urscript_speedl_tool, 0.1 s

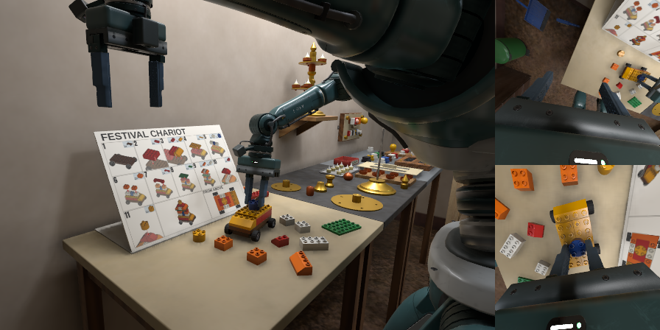R 26 265 779, -8 98 -16, -88 0 48, 30. L -181 1 481, -1 100 0, 48 0 88, 88. Base. Camera 346, 1 21 98, 100 -3 0

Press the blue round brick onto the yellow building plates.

speedl(in_tool([-0.001, -0.001, -0.005, 0.00, 0.00, 0.00]), a=5) # right
rq_move(158) # right
speedl(in_tool([0.000, 0.000, 0.000, 0.00, 0.00, 0.00]), a=5) # left
rq_move(50) # left
set_base([0.000, 0.000, 0.00])
